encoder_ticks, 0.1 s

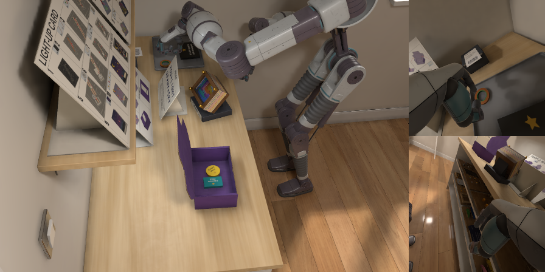R joints -17 9 1 137 33 -72 -44, 296 -142 731, 1 1 -100, 67 75 1, 43, tips 22 26 153, 30 90 155, 5 90 155. L joints 85 8 -88 91 29 -88 88, 689 -201 861, -1 1 -100, -100 -7 1, 11, tips 24 -36 133, 26 -81 135, 8 -54 93. Torso joints 502. Base. Camera 854 1568 2063, -13 -69 -71, -98 18 1
1852,2152,2054,3611,2424,1232,1551,43,22,26,153,30,90,155,5,90,155,3014,2139,1047,3082,2372,1050,3047,11,24,-36,133,26,-81,135,8,-54,93,502,0,0,2048

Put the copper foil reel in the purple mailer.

1852,2152,2055,3611,2425,1232,1551,43,22,27,153,30,90,155,5,90,155,2997,2139,1033,3065,2351,1078,3055,12,24,-35,133,26,-81,135,9,-54,93,502,0,0,2048
